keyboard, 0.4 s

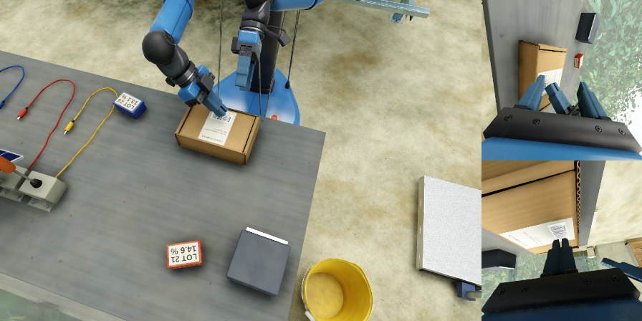R -58 638 473, 60 77 -23, 35 1 94, 4. L 5 580 515, -18 54 -82, -16 -84 -51, 60. Base. Camera 1537, 0 90 45, 100 0 0

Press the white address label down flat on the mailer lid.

R> d1 f21 w4 z3
